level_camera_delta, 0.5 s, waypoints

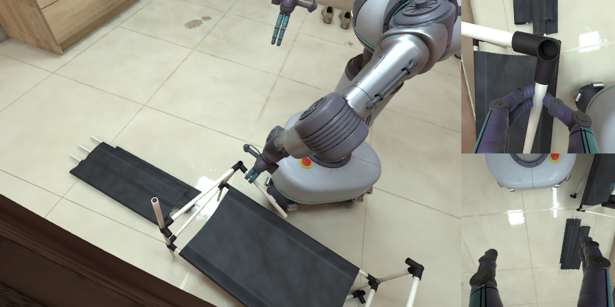R 168 356 672, 0 100 0, -37 0 -93, 83, tips 0 -50 96, 8 49 97, -8 49 97. L 115 635 379, -29 96 -2, 56 19 80, 6, tips 0 9 95, 8 -7 96, -8 -8 97. Camera 1001, 7 81 58, 100 -8 0

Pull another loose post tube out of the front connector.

R500500500 L508503492500499500494t500473479i500522486m500525484
